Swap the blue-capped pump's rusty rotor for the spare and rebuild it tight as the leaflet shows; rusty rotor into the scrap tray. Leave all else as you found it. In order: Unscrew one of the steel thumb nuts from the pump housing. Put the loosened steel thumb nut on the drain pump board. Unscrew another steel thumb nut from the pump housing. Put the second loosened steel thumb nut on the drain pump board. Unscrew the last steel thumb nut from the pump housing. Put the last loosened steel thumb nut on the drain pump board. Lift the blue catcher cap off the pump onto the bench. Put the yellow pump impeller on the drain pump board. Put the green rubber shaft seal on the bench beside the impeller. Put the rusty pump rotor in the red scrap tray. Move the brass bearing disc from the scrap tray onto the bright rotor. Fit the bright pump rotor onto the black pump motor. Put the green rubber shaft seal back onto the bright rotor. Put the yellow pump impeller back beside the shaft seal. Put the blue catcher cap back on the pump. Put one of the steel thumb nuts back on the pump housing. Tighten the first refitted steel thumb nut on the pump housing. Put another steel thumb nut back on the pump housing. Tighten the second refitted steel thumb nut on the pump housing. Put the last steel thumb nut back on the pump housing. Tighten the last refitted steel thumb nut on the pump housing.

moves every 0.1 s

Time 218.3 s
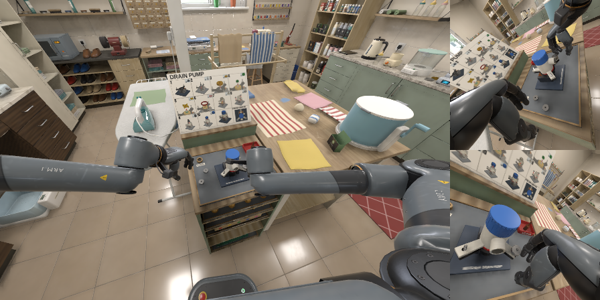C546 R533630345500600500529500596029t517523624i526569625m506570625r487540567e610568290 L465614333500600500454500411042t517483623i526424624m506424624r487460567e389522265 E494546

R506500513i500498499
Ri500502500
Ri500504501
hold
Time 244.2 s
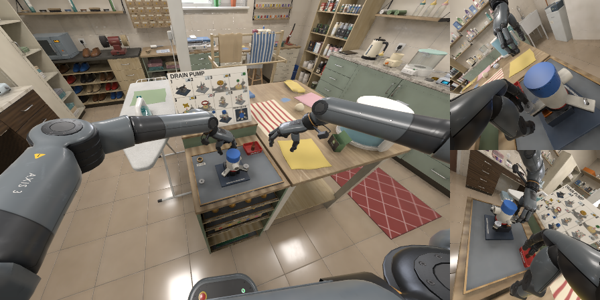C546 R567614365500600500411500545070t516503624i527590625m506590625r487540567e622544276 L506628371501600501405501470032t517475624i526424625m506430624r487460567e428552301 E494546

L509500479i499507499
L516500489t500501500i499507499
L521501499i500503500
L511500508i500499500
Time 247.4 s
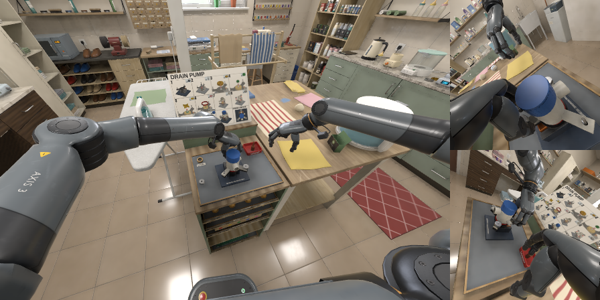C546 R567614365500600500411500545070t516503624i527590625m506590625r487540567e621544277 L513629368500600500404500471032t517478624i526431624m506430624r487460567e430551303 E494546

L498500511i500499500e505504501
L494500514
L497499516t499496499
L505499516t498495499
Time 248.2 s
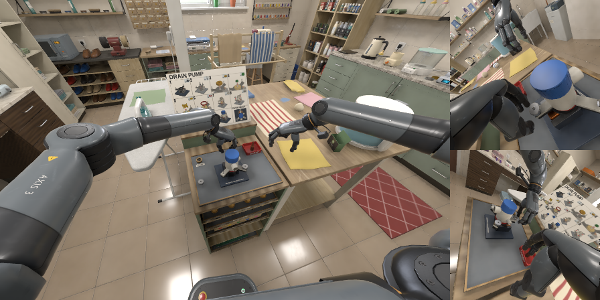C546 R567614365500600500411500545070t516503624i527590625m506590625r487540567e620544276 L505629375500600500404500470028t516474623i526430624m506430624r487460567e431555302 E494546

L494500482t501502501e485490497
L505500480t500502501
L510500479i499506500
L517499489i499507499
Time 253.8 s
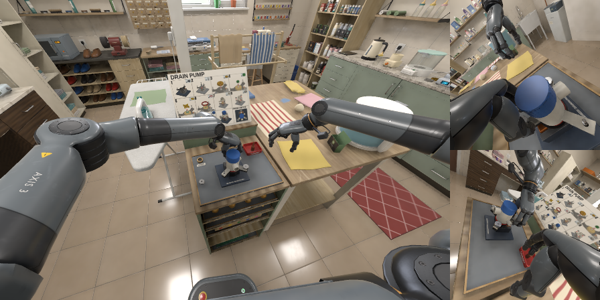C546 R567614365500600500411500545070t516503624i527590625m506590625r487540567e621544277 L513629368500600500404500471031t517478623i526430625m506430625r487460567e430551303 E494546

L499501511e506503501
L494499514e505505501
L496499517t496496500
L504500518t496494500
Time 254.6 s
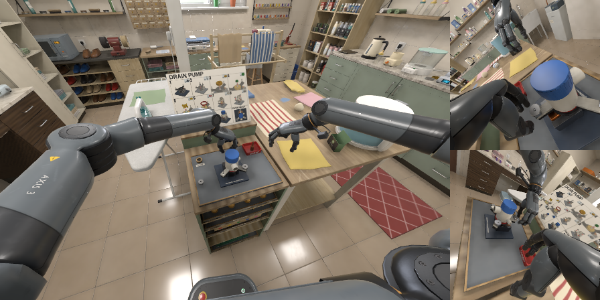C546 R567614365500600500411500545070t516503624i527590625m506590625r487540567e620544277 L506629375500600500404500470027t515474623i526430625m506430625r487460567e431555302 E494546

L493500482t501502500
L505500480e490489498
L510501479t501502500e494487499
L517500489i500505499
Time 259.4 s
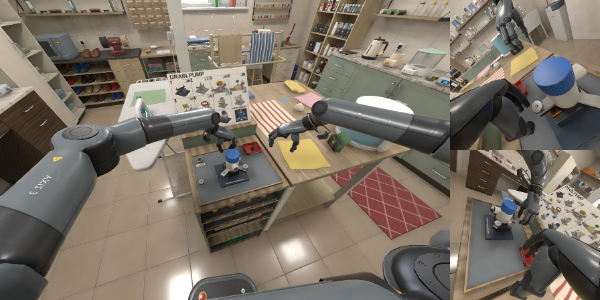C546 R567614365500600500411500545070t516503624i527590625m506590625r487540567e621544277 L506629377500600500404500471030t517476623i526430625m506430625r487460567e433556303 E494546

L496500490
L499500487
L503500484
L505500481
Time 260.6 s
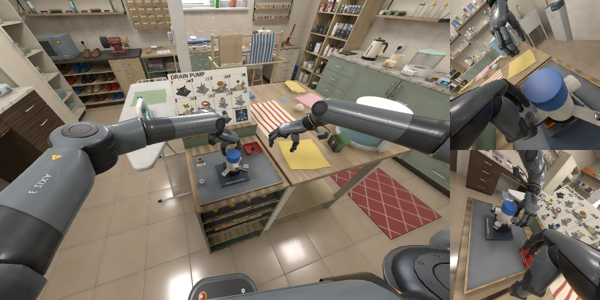C546 R567614365500600501411500545070t516503624i527590625m506590625r487540567e622545277 L512629374500600500405500470035t517481624i526430625m506430625r487460567e434554303 E494546

L508500516t497492499
L492500506t499493499
L473499495t501496499
L477499487t501501500
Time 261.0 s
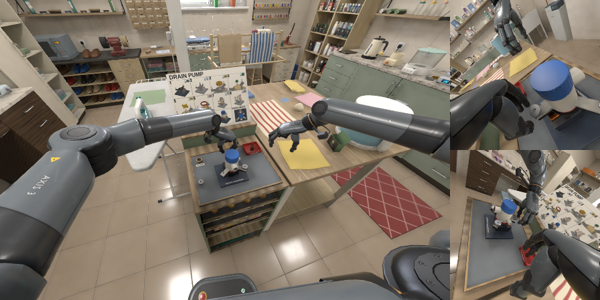C546 R567615365500600500411500545070t516503624i527590625m506590625r487540567e620544277 L506629375500600500404500470027t516474623i526430625m506430625r487460567e432556302 E494546

L493500482e483488496
L505500480e490487498
L509500480
L517499491i500505499
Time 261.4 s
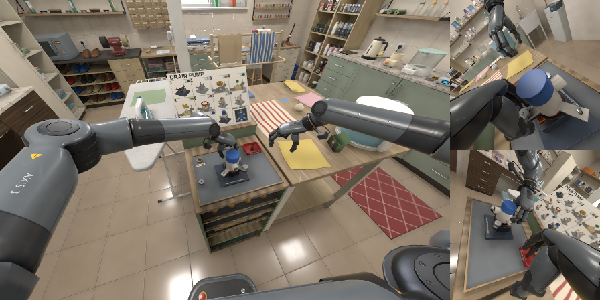C546 R567615365500600500411500546070t516503624i527590625m506590625r487540567e621545276 L508629367500600500404500471030t516476623i526430625m506429625r487460567e426551301 E494546

L521500501i500501499
L511500508
L498501510i500499500
L495500514
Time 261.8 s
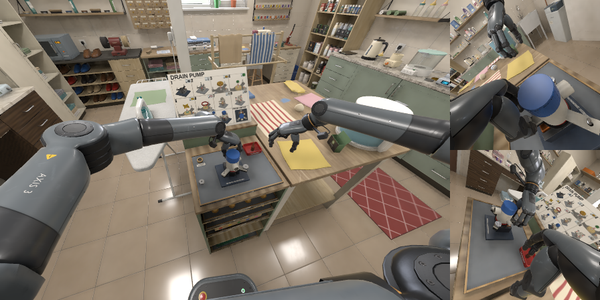C546 R567614365500600501411500545070t516503624i527590625m506590625r487540567e621545277 L512629370500600500404500470033t520479624i526430624m506430625r487460567e431553303 E494546

L498500517
L504500519t496495499
L508500518t496491499
L495501509t499491499
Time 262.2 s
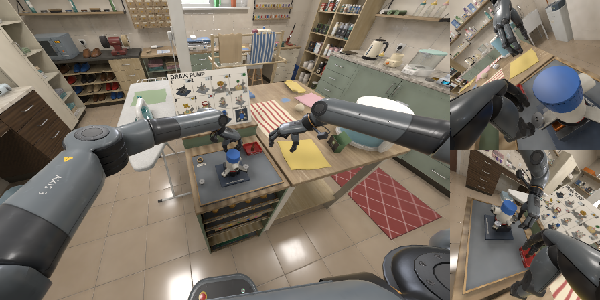C546 R567615365500600500411500546070t516503624i527590625m506590625r487540567e621544276 L513629376500600500404500471030t516476624i526430624m506430625r487460567e438557303 E494546

L478499501e485496498
L483498491t501500500
L498499483501499500500t501503500
L505501485500492500500e491480499
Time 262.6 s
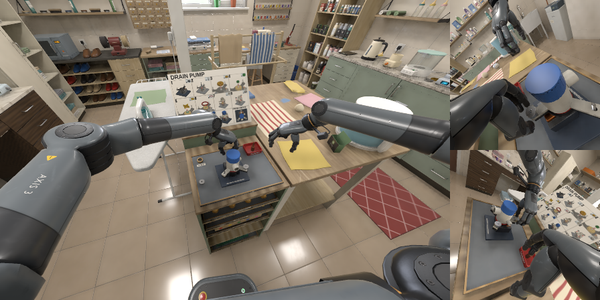C546 R567614365500600500411500545070t516503624i527590625m506590625r487540567e622545277 L509630372500600501405500469029t516475623i526430624m506430625r487460567e432554303 E494546

L504500493500484500500
L503499497500481500500
L502500496500480500500
L500499496500480500500
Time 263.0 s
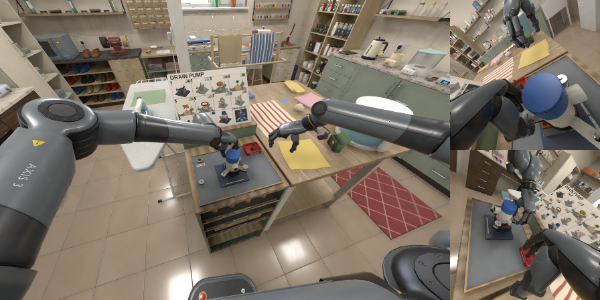C546 R567615365500600500411500545070t516503624i527590625m506590625r487540567e621545277 L509630371499600501418500443031t517477623i526430624m506430625r487460567e431542302 E494546

L500499496500484499500i500504500m500505499
L501500498500492499500i499509500m500505499
Li500504500m500505500
Li500504500m500504500
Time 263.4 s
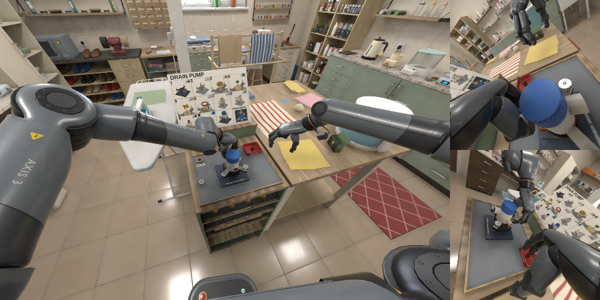C546 R567615365500600500411500545070t516503624i527590625m506590625r487540567e621545277 L509630370500600501424500435025t517477623i525436624m506435624r487460567e433536302 E494546

Li500503500m500504500
Lt501495499i500503499m500501499
Lt500499500i500501500m500501500
L500500499t500496500m500501500
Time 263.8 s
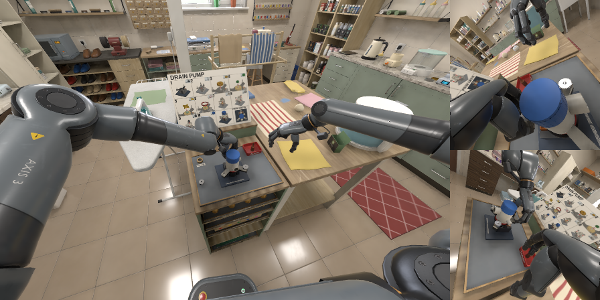C546 R567615365500600500411500545070t516503624i527590625m506590625r487540567e621545277 L509630370500600501424500435021t517475623i525437624m506437624r487460567e433536302 E494546

Lt500497501i500498501
Lt500496500m500499500
Lt500496499i500502499m500502499
Lt501489497i499507498m500506498r500500497
Lt501489497
Lt501488497m500507498r500500497
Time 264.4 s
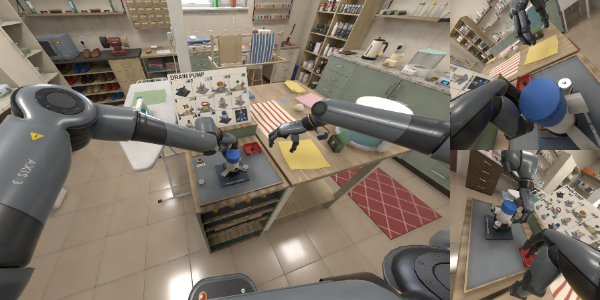C546 R567615365500600500411500545070t516503624i527590625m506590625r487540567e621545277 L509630370500600501424500435017t517472623i525439624m506438624r487460565e433536302 E494546

Lt502485496i499507498m500507497r500500497
Lt502482494i499508497m500508496r500500497
Lr500500497
Lt502481494i499509497m500510496r500500497
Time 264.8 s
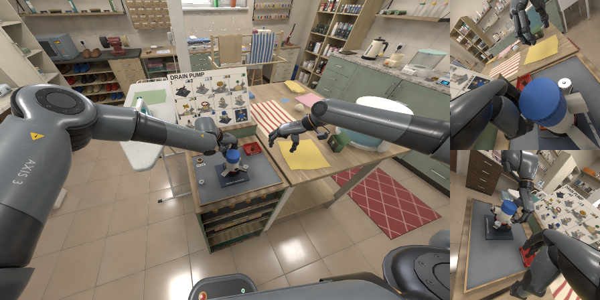C546 R567615365500600500411500545070t516503624i527590625m506590625r487540567e621545277 L509630370500600501424500435016t517471623i525439624m506439624r487460561e433536302 E494546

hold
Lr500499497
hold
L501499500
Lr500499499
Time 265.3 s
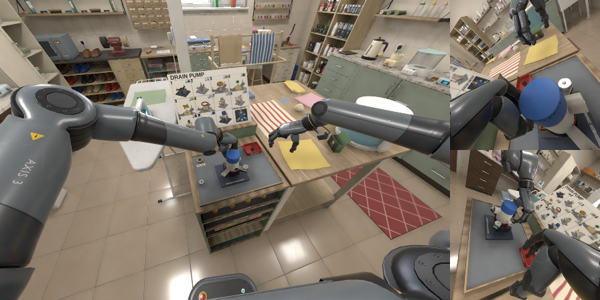C546 R567615365500600500411500545070t516503624i527590625m506590625r487540567e621545277 L510630370500600501424500435015t516471623i525440624m506439624r487459557e433536302 E494546

hold
hold
L500499500500508500500e496508500
L500499500500517501500
L499499500500521500500t503478493i499509497m500510496r500499499e486533500
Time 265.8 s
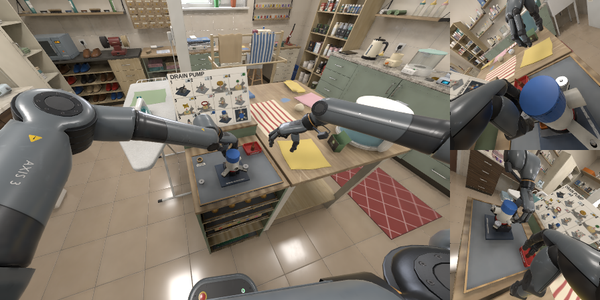C546 R567614365500600500411500545070t516503624i527590625m506590625r487540567e621544277 L509629370499600501417500444015t517471623i525440624m506440624r487458557e432539302 E494546

L499499500499521500500t502475491i499511496m500511495e487539499
L498498500499521500500t501473490i499512496m500512495e495536499
L499498501500529501500e507542499
L499498502501539501500m500512494e525546501
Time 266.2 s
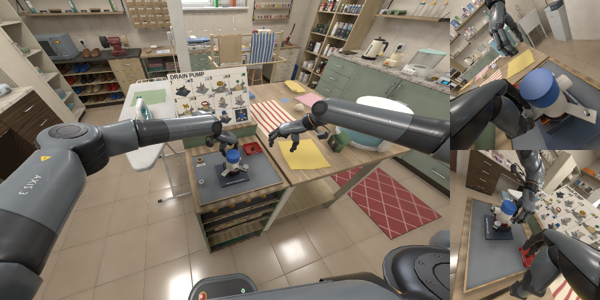C546 R567614365500600500411500546070t516503624i527590625m506590625r487540567e621545277 L509629370499600500403499477014t519470623i525439624m506440624r486457556e430557302 E494546

L499499501500538500500t499475490e536536501
L499500500499522499500t498478492m500511495
Lt497479493i499513496m500510496
L500499499t497480493m500509496
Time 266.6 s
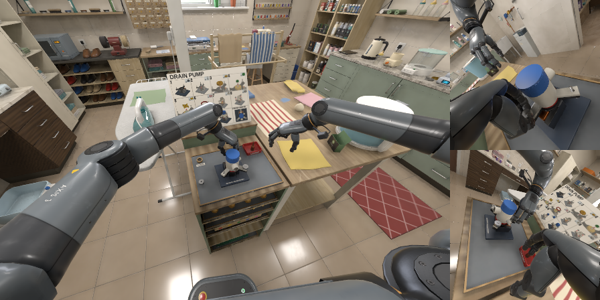C546 R567614365500600500411500546070t516503624i527590625m506590625r487540567e621544276 L509629370501600500401501512014t520470623i525438625m506440624r486457556e439566302 E494546

Lt496481494i499512496
Lt496483494i499511496m500508496
hold
Lt496484495i499510497
Lt496482494i499511496m500509496
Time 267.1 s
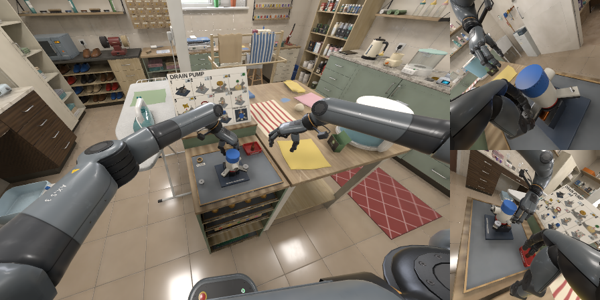C546 R567614365500600500411500545070t516503624i527590625m506590625r487540567e621544277 L509629370500600500401500511015t519470623i525438625m506440624r486457556e439566302 E494546

L499499499t496479492i499513496m500510495
hold
Lt497478492m500511495
Li499513495
hold
Lt497482494i499511496m500509496
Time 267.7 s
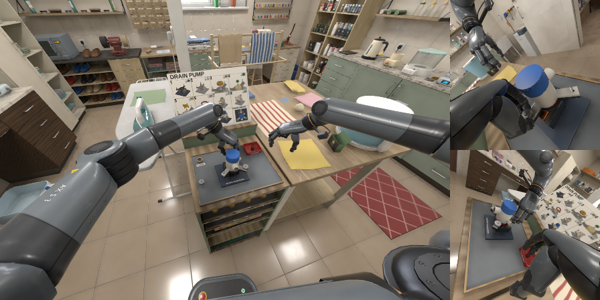C546 R567614365500600500411500545070t516503624i527590625m506590625r487540567e621544276 L509629370500600500401500511015t518470623i525438625m506440624r486457556e439566302 E494546

Lt499492498i500505499m500504498
Lt500501500i500499500m500499500
Lt500501500i500499500m500499500
Lt500502500i500498500m500499500
L499500499t500502500i500498500m500498500
Lt500504500i500496500m500496500r500500501
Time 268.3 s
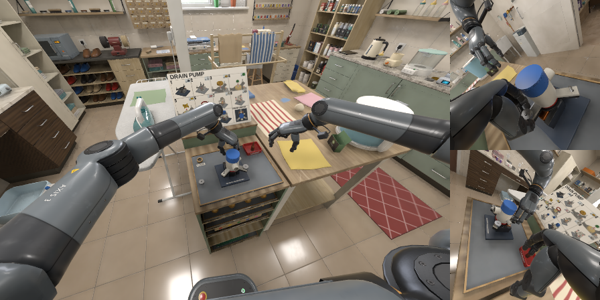C546 R567614365500600500411500545070t516503624i527590625m506590625r487540567e621544277 L509629370500600500401500512021t518473623i525435625m506436625r486457556e439566302 E494546

Lt499504500i500496499m500494499r500501505
Lt499502500m500494499r500503506
Li500499500m500497500r500502507
L500500500500499500500r500501505
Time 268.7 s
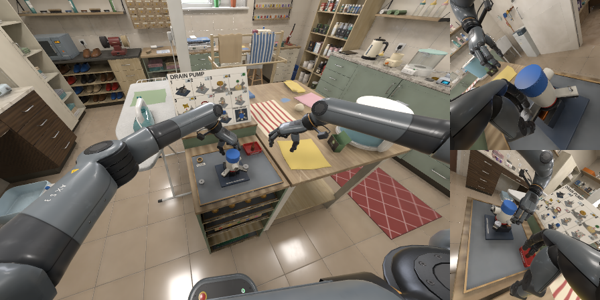C546 R567614365500600500411500545070t516503624i527590625m506590625r487540567e621544277 L509629370500600500401500512028t517475623i526431625m506430624r487460563e439566302 E494546

L500500500500486501500r500500504
L499500500501468501500m500501500r500500503
L499499499501460500500
L499499497501460499500e469485494
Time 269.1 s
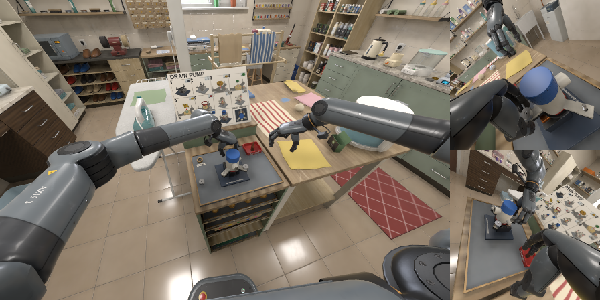C546 R567614365500600500411500545070t516503624i527590625m506590625r487540567e621544277 L509629370498600500406499467028t517475623i525431625m506431624r487460566e428564300 E494546

L501500497501462499500e478496493
L502500498500468498500t499497500i500505500m500504500e486513492
L502500499500482499500t499496500i500501500m500505500
L500500500501494500500
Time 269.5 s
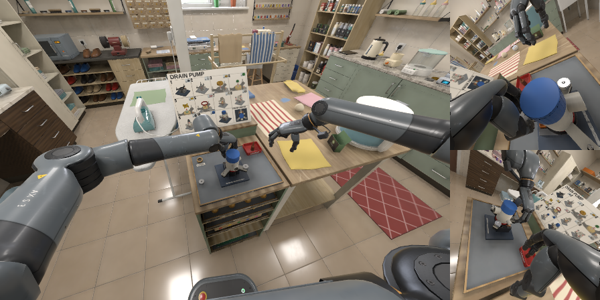C546 R567614365500600500411500545070t516503624i527590625m506590625r487540567e621544277 L509628369500600500425500434022t517473623i525434625m506434625r487460567e421565297 E494546

Lt500497501m500499500
Lt500497501
Lt500497500
L500500500t501496499i500504499m500504499
Lt501487496i499509498m500510497r500500498
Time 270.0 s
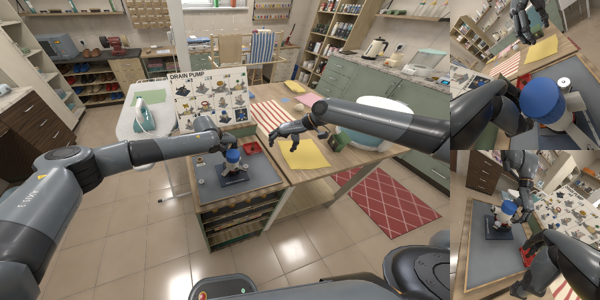C546 R567614365500600500411500545070t516503624i527590625m506590625r487540567e621544277 L509629369500600501425500434019t517469624i525434624m506434625r487460567e421566297 E494546

Lt503478491i499514496m500514495r500500497
Lt503474489i499514496m500515494
L500499500500505500500t503474489r500500497
L499499500499519500500r500500497
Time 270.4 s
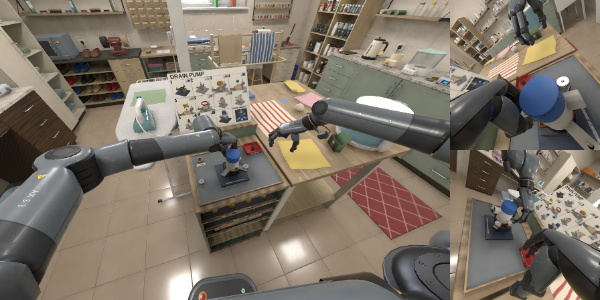C546 R567614365500600500411500545070t516503624i527590625m506590625r487540567e621544277 L509629369500600500420500440015t518467623i525436624m506436624r487460563e421566298 E494546

L499500501499532500500t502475490
L500500501500538500500r500500497
L500499501500541500500
L500499501500543500500t497475490i499514495m500511495r500500497
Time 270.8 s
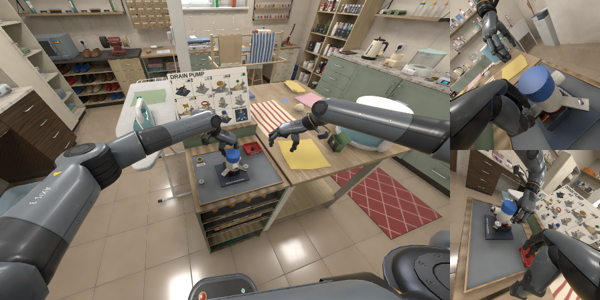C546 R567614365500600500411500545070t516503624i527590625m506590625r487540567e621544277 L509629370500600500400500492014t522467623i525435625m506438624r487460560e430566300 E494546

L501499500500531500500
L501499500500513500500
Lt494476490m500511496r500499499
hold
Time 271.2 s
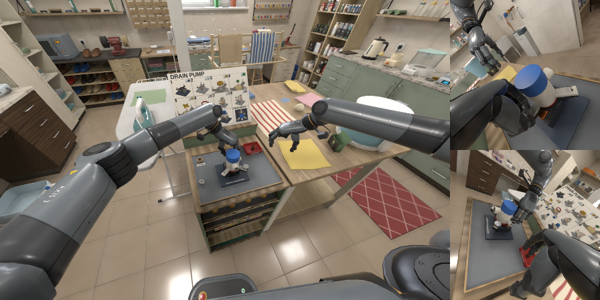C546 R567614365500600500411500546070t516503624i527590625m506590625r487540567e621544277 L509629370500600501401500511014t521467623i525436624m506438624r487459558e438567302 E494546

hold
Lr500499499
Lt499478491i499512496m500510496r500499499
Lt499490497i500506499m500504499
Lt501500500i500499500m500499500r500501501
Lt500501500i500499500r500501501
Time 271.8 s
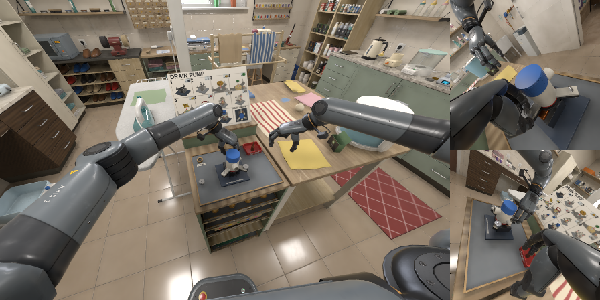C546 R567614365500600500411500545070t516503624i527590625m506590625r487540567e621544277 L509629370500600501401500511017t518469623i525435625m506437624r487458557e438567302 E494546

Lt500501500i500498500m500498500
Lt500501500i500498500m500498500
Lt500502500i500496500m500496500
Li500498500m500496500
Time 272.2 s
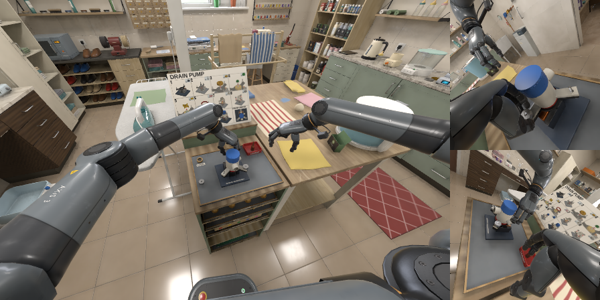C546 R567614365500600500411500545070t516503624i527590625m506590625r487540567e621544277 L509629370500600501401500512023t518472623i525432625m506434624r487459558e439567302 E494546

Lt500501499i500500499
Li500501500m500499500
Li500501500
L499500500500487500500m500501500
L499500500500469501500t500501501r500500502
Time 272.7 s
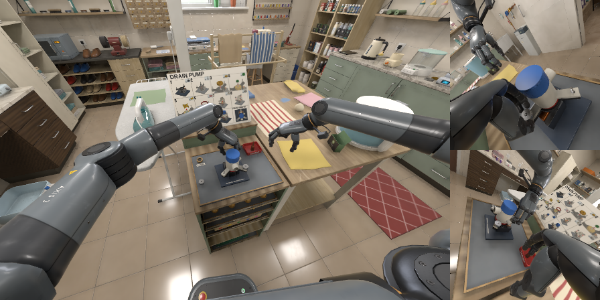C546 R567614365500600500411500545070t516503624i527590625m506590625r487540567e621544276 L509629370500600500400500504024t518473623i525432624m506432624r487459558e436567301 E494546

L498500500500459500500r500501503
L499500498501458499500t499502501i500499500m500499500r500501505
L501500497501460499500r500501506e478510490
L502499499501468499500t499496500m500505500r500500506e488523489
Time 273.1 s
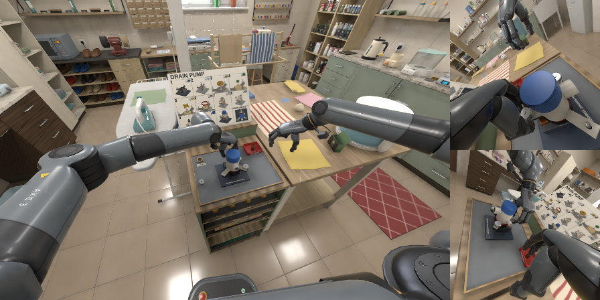C546 R567614365500600500411500545070t516503624i527590625m506590625r487540567e621544277 L509629370499600500416499446026t517474624i525432624m506432624r487460562e423567298 E494546

L501500500501483499500t500495500m500505500
Lt500495500i500499500m500505500
Lt501500500m500501500
Lt501493498i500503499m500504498r500500499
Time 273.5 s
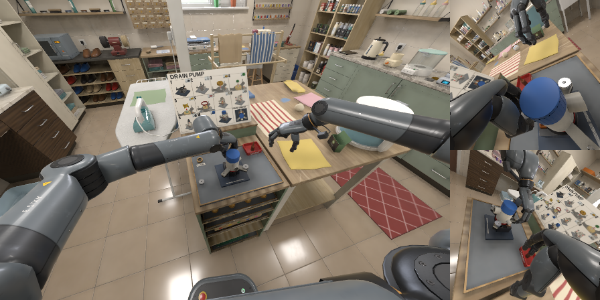C546 R567614365500600500411500545070t516503624i527590625m506590625r487540567e621544277 L509629369500600501425500434021t517470624i526431624m506435625r487460566e421571296 E494546

Lt501488496i499506499m500506497r500500497
L500500500499508500500
L500500501499524501500i500504499m500506498r500500497
L500500501500536501500t501488497i500505499m500508498r500500497
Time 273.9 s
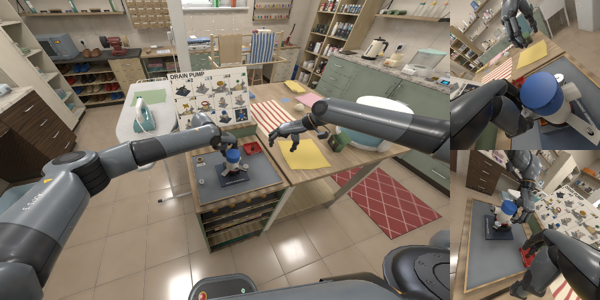C546 R567614365500600500411500545070t516503624i527590625m506590625r487540567e621544277 L509629370499600500411499453016t519467623i525434624m506436624r487460563e423569297 E494546

L500499501500541500500t500485495i499507498m500509497
L501499501500544500500t498484495r500500497
L501499500500540499500t496483494i499509498m500510496r500500497
L501499500500524499500t495480492i499510497m500510495
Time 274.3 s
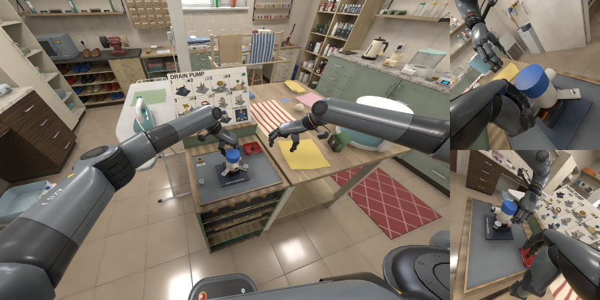C546 R567614365500600500411500546070t516503624i527590625m506590625r487540567e621544277 L509629370500600501400500509014t522467623i525436624m506437624r487460559e436569301 E494546

Lt495477491i499510497m500512495r500499498
Lt496476490r500499498
L501499499
Lm500511495r500499499
hold
Lt500484494i500507498m500507497
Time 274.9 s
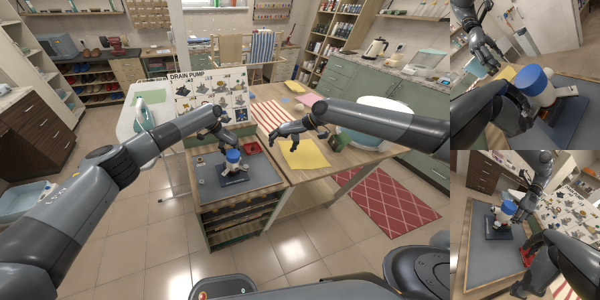C546 R567614365500600500411500545070t516503624i527590625m506590625r487540567e621544277 L509629370500600500401500512015t518468623i525435624m506438624r487458557e439569301 E494546

Lt500496499i500502500m500502500
Lt500501500i500499500m500499500r500501500
Lt500501500i500498500m500498500
Lt499501500i500498500m500497500
Lt499501500i500497500m500497500
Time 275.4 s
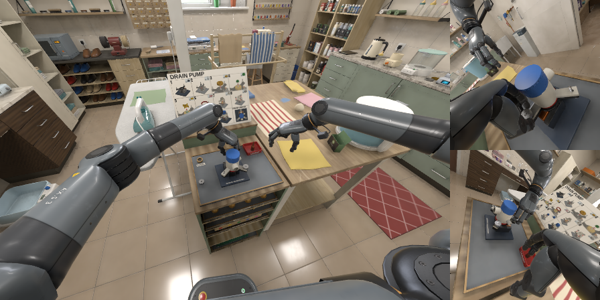C546 R567614365500600500411500545070t516503624i527590625m506590625r487540567e621544277 L509629370500600501401500512021t518471623i525433624m506435624r487459557e439569301 E494546

Lt499505500i501495500m500493500r500500503
Lt499507500r500501505
Li500498501m500496500r500500507
Lt499503500r500501506
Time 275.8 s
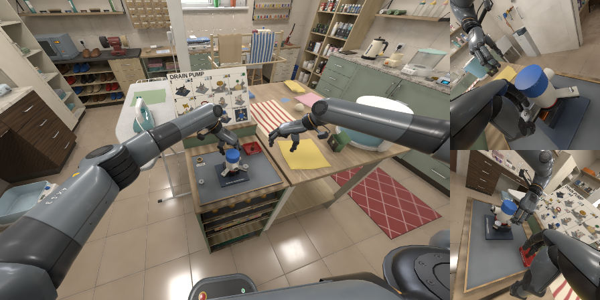C546 R567614365500600500411500545070t516503624i527590625m506590625r487540567e621544277 L509629370500600501401500512032t517477623i526429624m506429624r487459563e439569301 E494546

L499497500t500504500i500497500m500497500r500500505
L499487500t500503500i500497500
L498479500500498500500
L493479501500491500500
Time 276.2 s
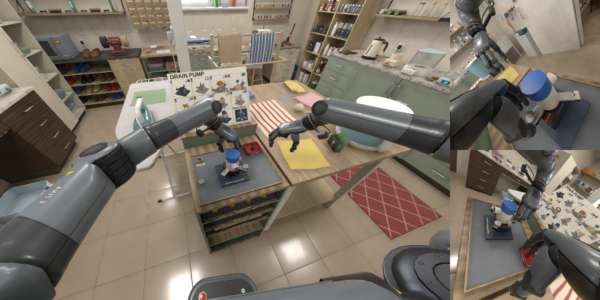C546 R567614365500600500411500545070t516503624i527590625m506590625r487540567e621544277 L508623370500600501400500509038t517480623i526426625m506426624r487460566e437567301 E494546

L486483501500483500500
L480488499500476500500e459493490
L479493497500471500500e457492487
L482500493500468500500
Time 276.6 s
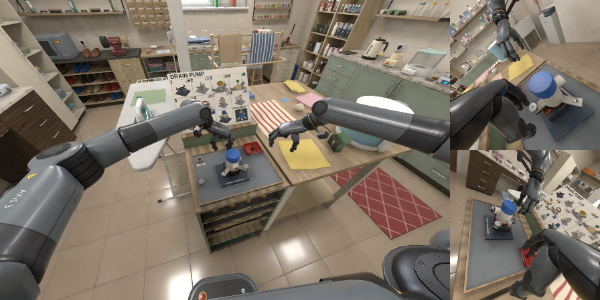C546 R567614365500600500411500545070t516503624i527590625m506590625r487540567e621544277 L500618370499600501404499471038t517480623i526426625m506426624r487460566e421564298 E494546

L487506489500467499500
L490508486500467499500
L490509486500467499500
L489509487500467499500
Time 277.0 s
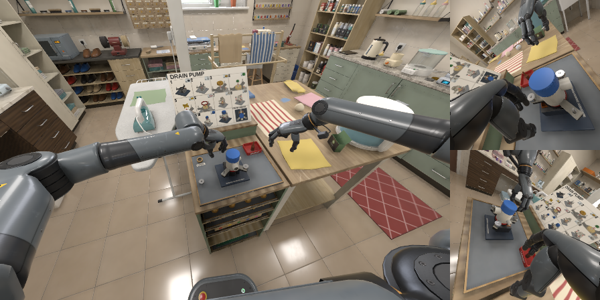C546 R567614365500600500411500545070t516503624i527590625m506590625r487540567e621544277 L495622364500600501429500429038t517480623i526426625m506426624r487460566e408564291 E494546

L489509487500467500500
L489509488500467500500
L489509488500466500500
L490510486500465500500
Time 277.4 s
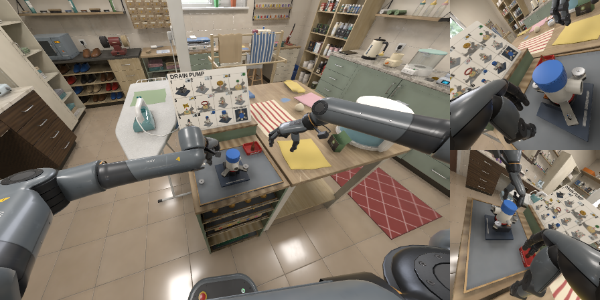C546 R567614365500600500411500545070t516503624i527590625m506590625r487540567e621544277 L490626358500600500473500404038t517480623i526426625m506426624r487460566e405572286 E494546

L490514483500462500500e508520497
L492523476500455501500e518526500
L495528472500453501500e525531501
L499523478500465501500
